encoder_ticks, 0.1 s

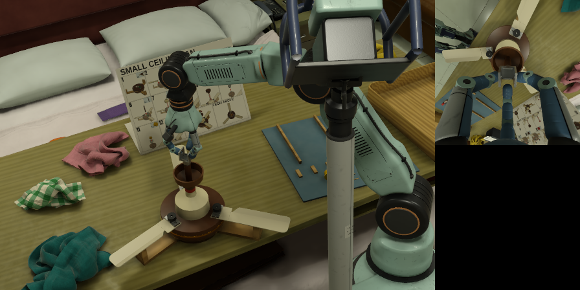R joints -43 25 74 -6 75 32, 403 371 283, 0 0 -100, 97 23 0, 21, tips 0 -23 146, 18 12 146, -9 5 142. Torso joints 266. Base. Camera -707 728 1290, 70 -28 -65, -42 -91 -6
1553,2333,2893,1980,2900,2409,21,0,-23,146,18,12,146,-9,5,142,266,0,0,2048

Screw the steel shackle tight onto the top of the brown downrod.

1552,2327,2904,1979,2898,2745,6,0,-13,142,10,2,141,-9,5,142,266,0,0,2048
